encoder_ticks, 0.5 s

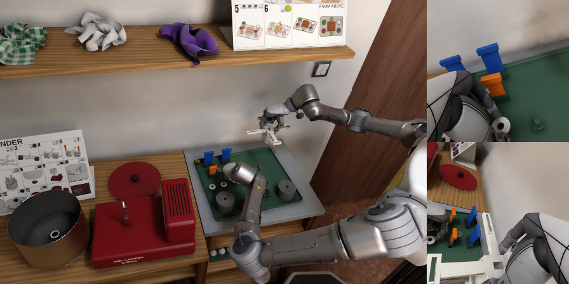R joints 45 39 -38 120 41 -90 42, 634 -124 1067, -1 0 -100, 92 38 -1, 18, tips 15 28 133, 18 77 135, 7 48 68, -11 46 60. L joints 40 35 -62 97 29 -51 62, 654 50 853, -7 -26 -96, -96 27 0, 11, tips 16 -33 135, 17 -72 135, 7 -48 68, -11 -46 60. Torso joints 810. Base. Camera 176 842 1915, 46 -58 -67, -74 -67 7
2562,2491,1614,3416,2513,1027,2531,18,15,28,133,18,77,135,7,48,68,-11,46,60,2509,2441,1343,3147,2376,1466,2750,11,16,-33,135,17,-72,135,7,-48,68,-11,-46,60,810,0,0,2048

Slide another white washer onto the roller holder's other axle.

2578,2557,1659,3347,2795,1166,2147,4,22,69,115,23,34,116,7,49,68,-11,46,61,2522,2492,1413,3174,2636,1594,2721,0,17,-48,131,18,-58,131,6,-49,68,-11,-47,60,810,0,0,2048
